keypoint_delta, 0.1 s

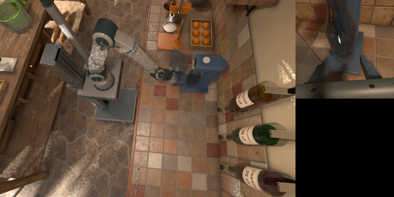R 224 910 424, 78 61 13, 16 1 -99, 62. Camera 1069, -1 96 29, 100 1 0

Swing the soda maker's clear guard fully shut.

R481467532502517454477516484
